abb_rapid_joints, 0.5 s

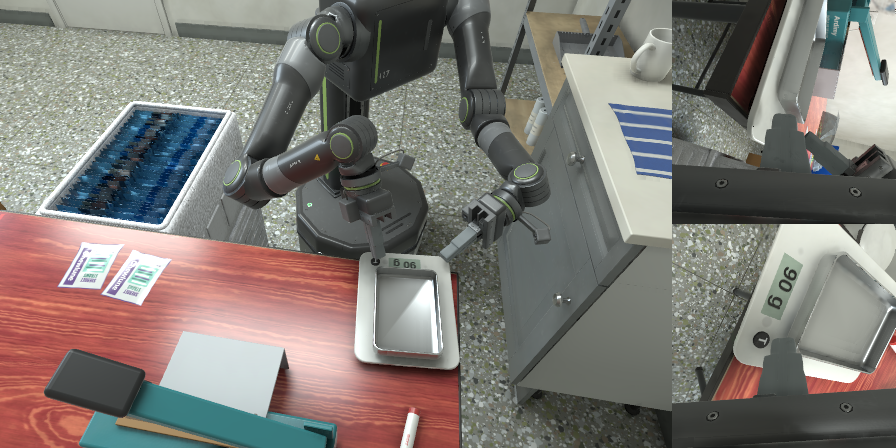R joints 29 54 116 51 -106 -56, 538 -401 58, 49 -6 -87, 86 -12 50, 0. L joints 65 -21 39 62 -64 21, 611 -292 44, 0 -95 -31, 0 -31 95, 0. Torso joints 471. Camera 866 -721 665, -53 37 -76, 58 82 -1
T_ROB_R: MoveAbsJ [29.3,53.5,116.5,50.7,-106.5,-56.1], vmax, fine, tool0;
T_ROB_R: g_MoveTo 0.0;
T_ROB_L: MoveAbsJ [64.9,-21.5,38.7,61.7,-64.0,20.9], vmax, fine, tool0;
T_ROB_L: g_MoveTo 0.0;
Set_torso [471.5];

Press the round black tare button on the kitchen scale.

T_ROB_R: MoveAbsJ [27.8,51.8,116.8,48.0,-106.1,-57.2], vmax, fine, tool0;
T_ROB_R: g_MoveTo 0.1;
T_ROB_L: MoveAbsJ [64.0,-21.3,36.8,62.7,-63.1,18.2], vmax, fine, tool0;
T_ROB_L: g_MoveTo 0.3;
